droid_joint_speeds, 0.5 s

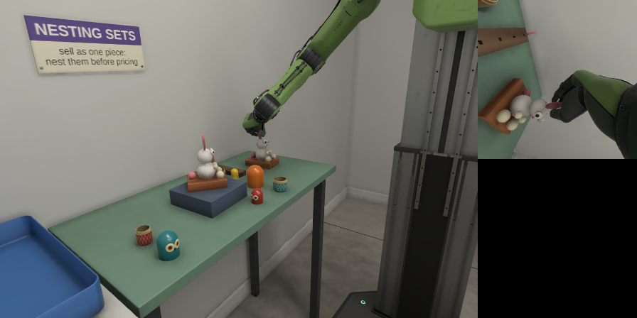R joints -28 49 91 -106 70, 115 -581 142, -77 -18 -62, 17 -98 8, 13, tips 15 33 125, 23 61 125, 5 61 125, -10 41 60. Torso joints 928. Base. Camera 966 123 376, -69 -67 -29, -69 73 -5

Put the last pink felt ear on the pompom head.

[0.00, 0.03, 0.06, -0.07, -0.02, 0.85, 0.000, 0.000, 0.000, 0.002, 0.001, 0.000, 0.002, 0.002, 0.000, 0.000, -0.002, 0.007, 0.000, 0.000, 0.000, 0.000]
